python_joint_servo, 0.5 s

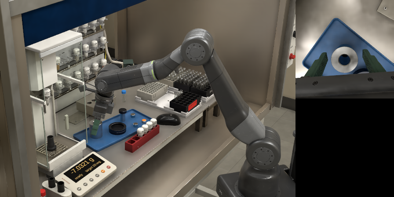R joints 28 42 67 3 56 -11, 594 -347 47, 25 -8 -97, -31 -95 0, 76. Torso joints 420. Camera 854 1290 1015, -24 -86 -46, -96 27 1
arm.servo_j([0.490, 0.737, 1.167, 0.056, 0.975, -0.195])
arm.gripper.move(0.076)
torso.move(0.420)

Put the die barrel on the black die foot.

arm.servo_j([0.493, 0.725, 1.159, 0.056, 0.998, -0.197])
arm.gripper.move(0.040)
